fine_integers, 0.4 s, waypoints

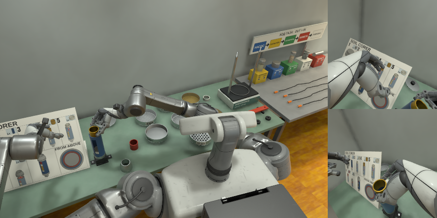R 512 358 963, -32 68 -66, 91 41 -2, 25, tips 14 20 134, 17 74 135, 7 49 68, -11 47 60. L 467 511 1032, 57 -48 -67, -64 -77 0, 62, tips 12 -12 134, 25 -90 136, 7 -90 135, -11 -43 71. Base. Camera -304 261 1711, 75 -20 -63, -26 -97 1
51157,35787,96253,-12887,-19816,-5619,2513,1354,1986,13394,1659,7379,13529,713,4859,6794,-1066,4704,6007,46735,51082,103194,24805,-9013,10994,6185,1226,-1190,13381,2535,-8975,13555,683,-9016,13543,-1092,-4343,7098,0,0,0

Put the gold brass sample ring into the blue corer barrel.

51127,35736,96224,-12905,-19841,-5607,2606,1354,1883,13394,1657,7491,13531,712,4861,6786,-1065,4712,6009,46737,51093,103182,24806,-9015,10993,6208,1210,-1190,13376,2536,-8955,13555,622,-9096,13515,-1096,-4398,7097,29,-25,-1
